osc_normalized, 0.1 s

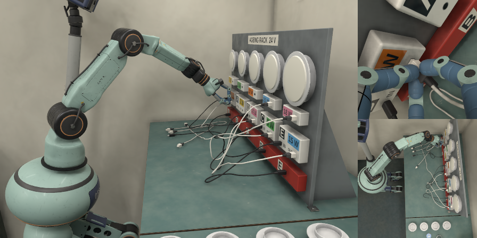R 647 299 942, 74 0 -68, -68 0 -74, 5, tips 0 -6 141, 12 5 143, -12 5 143. Base. Camera 323 -1001 1252, 6 96 -29, 100 -7 -4

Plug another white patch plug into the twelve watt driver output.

[0.014, -0.003, -0.003, 0.000, 0.000, 0.000, 0.92, 0.000, 0.000, 0.000, 0.000, 0.000, 0.000, 0.000, 0.000, -0.007, 0.000, 0.000, 0.000]
